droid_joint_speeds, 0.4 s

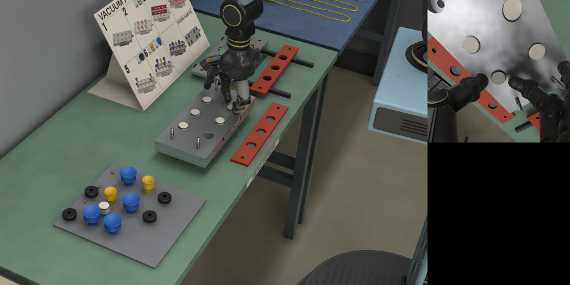R joints -8 39 -7 130 18 11 30, 548 8 83, 2 -2 -100, 70 -71 3, 31, tips 0 -29 175, 30 97 175, 0 26 177, -30 97 175. Torso joints 661. Base. Camera 105 1472 1144, 25 -75 -62, -93 -35 5

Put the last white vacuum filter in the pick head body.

[-0.05, -0.08, -0.05, 0.01, -0.01, 0.07, 0.02, 0.78, 0.000, -0.003, 0.000, 0.000, 0.041, -0.029, 0.000, 0.000, 0.000, 0.000, 0.046, -0.031, 0.000, 0.000, 0.000, 0.000]
